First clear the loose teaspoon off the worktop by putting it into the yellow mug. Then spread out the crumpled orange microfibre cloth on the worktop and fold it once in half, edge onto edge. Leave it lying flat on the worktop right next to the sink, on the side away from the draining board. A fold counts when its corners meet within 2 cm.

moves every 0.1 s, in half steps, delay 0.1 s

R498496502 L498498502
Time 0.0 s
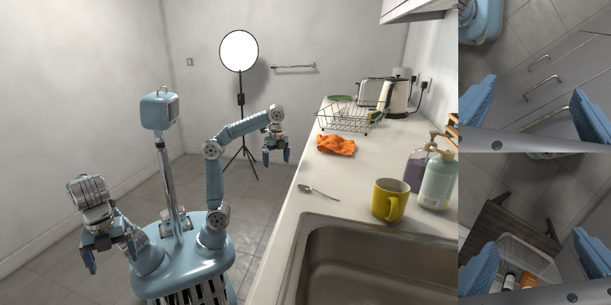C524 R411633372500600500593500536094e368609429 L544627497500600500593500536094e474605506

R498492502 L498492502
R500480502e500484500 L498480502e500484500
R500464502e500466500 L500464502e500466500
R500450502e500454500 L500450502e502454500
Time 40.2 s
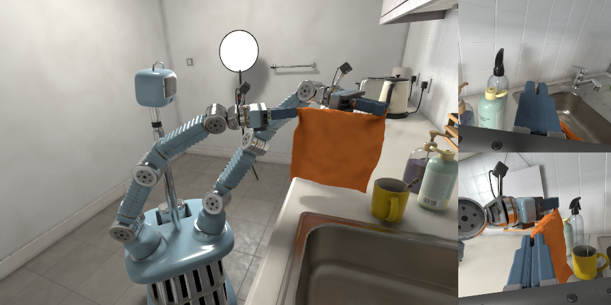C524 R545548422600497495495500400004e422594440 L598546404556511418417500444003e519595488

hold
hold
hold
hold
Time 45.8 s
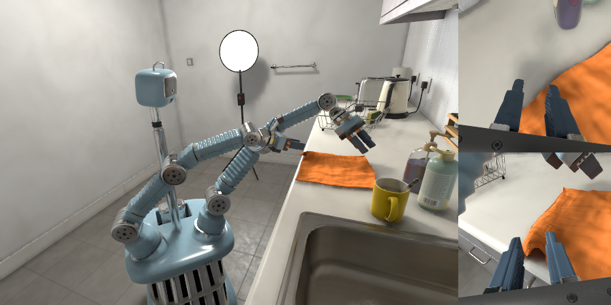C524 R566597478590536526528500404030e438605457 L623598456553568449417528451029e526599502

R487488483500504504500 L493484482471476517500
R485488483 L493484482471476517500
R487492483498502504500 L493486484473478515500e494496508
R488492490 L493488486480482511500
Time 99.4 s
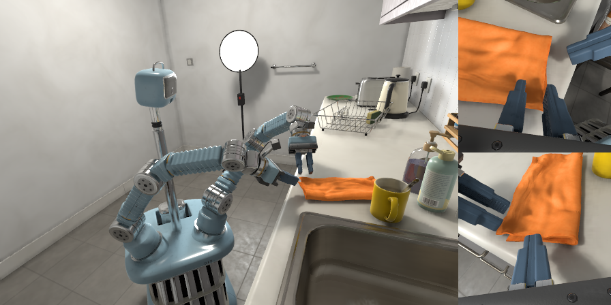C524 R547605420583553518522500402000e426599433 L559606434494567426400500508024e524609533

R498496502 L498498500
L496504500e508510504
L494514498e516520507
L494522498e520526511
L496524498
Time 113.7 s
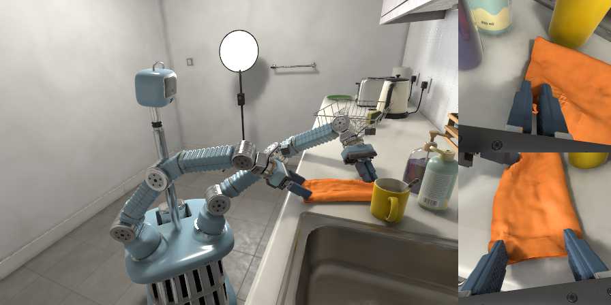C524 R555611418583556498497500400072e432601441 L609611421509557419401500489006e543618502

L504496502500500500513
L506496502
L506496502
L504494502498500500500
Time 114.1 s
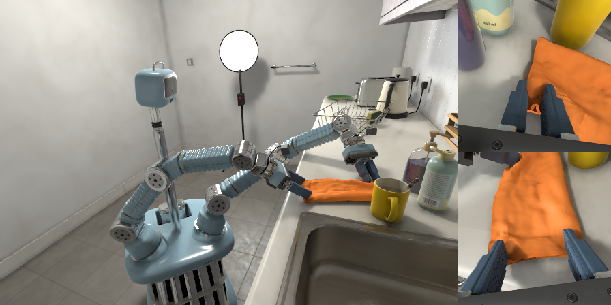C524 R555611418583555498497500400072e432601441 L610611422509557419401500489021e544619499

L500490504496500500500
L498484504494500498500
L498478508492500498503
L499468520488500498500
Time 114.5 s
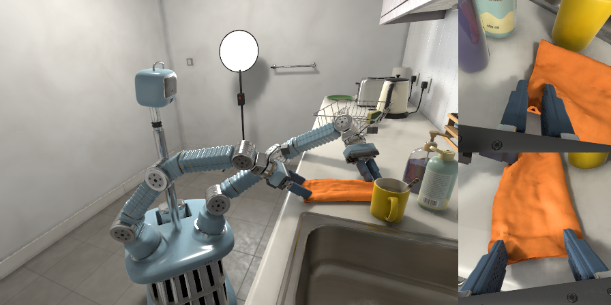C524 R555611418583555498497500400072e432601441 L611609422509555417401500489021e544619500

L503460534484500497500e501508522
L504460550482500497500e503510532
L506468558484500499500e501510534
L504476550490500500500e497506524
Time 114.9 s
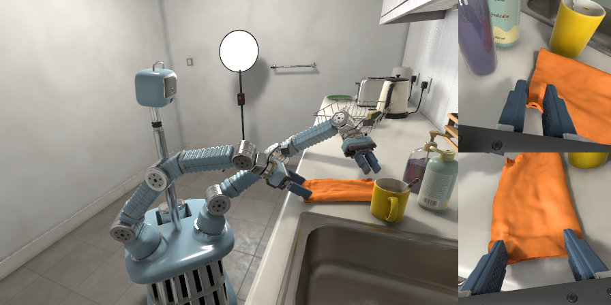C524 R555611418583555498497500400072e432601441 L612603430510546412401500489024e544620506

L501484534494500500500e501506516
Le502506508
hold
hold
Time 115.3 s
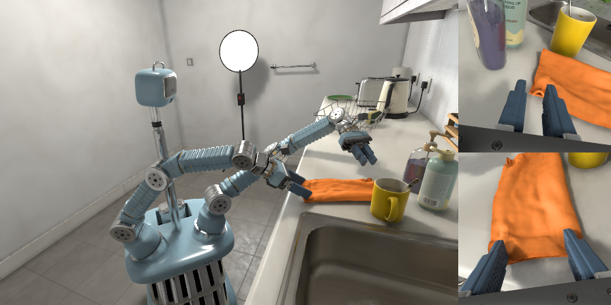C524 R555611419583556498497500400072e432601441 L613600435510542410401500489024e544620509

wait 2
R496490502 L494494508500500500536
R490480502 L491490516502498500500
R470462503 L485482531506496500500
R444448504 L478476541510496500500
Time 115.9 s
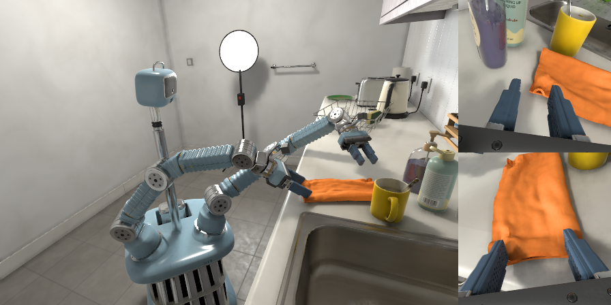C524 R554610419583556498497500400072e432601441 L612600437510543410401500488043e543620510

R418442509500498500500 L474472549510496500500
R400446510500496502500 L474474553510494502500
R389454512 L474472555512494502500
R389462512500496502500 L474472555512494502500
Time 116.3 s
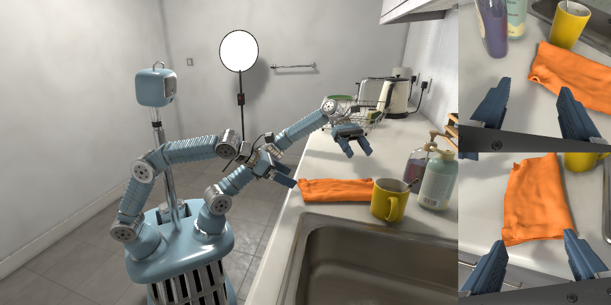C524 R538599420583556499499500400072e413589443 L608595447514549414401500484060e538614513

R412474511 L474472551512496500500
R442482508500498504500 L478476547510496500500
R472490505 L483482535508496500500
L487488524
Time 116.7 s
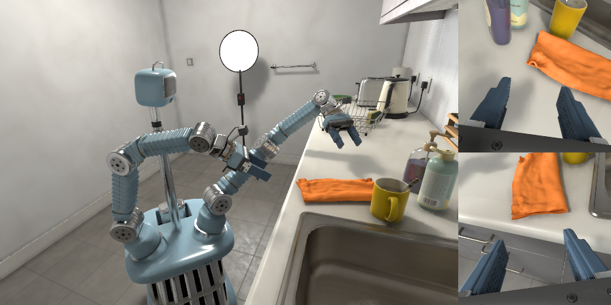C524 R523595422582557500500500400072e401584444 L604591456516555418402500481060e535610513

L492492512
hold
hold
hold
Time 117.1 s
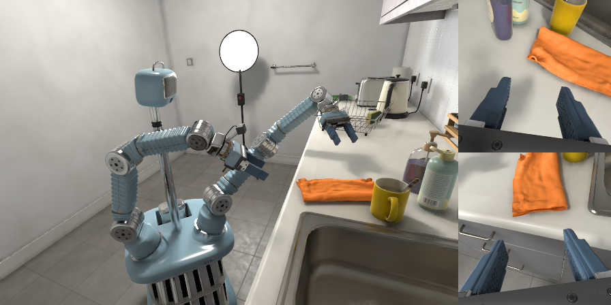C524 R522595422582558500500500400072e400584444 L603590459516557419402500480060e533609513

hold
hold
hold
hold
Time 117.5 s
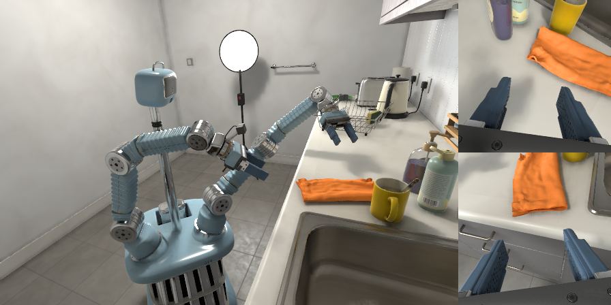C524 R522595422582558500500500400072e400584444 L603590459516557419402500480060e533609513

hold
hold
hold
hold
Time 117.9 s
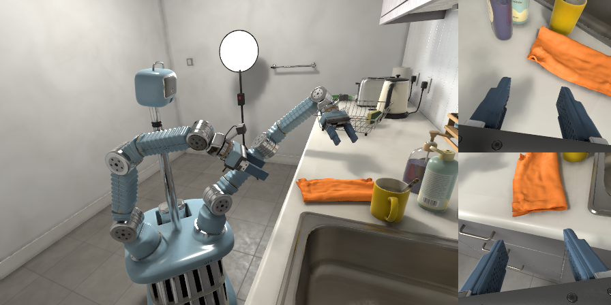C524 R522595422582558500500500400072e400584444 L603590459516557419402500480060e533609513

done
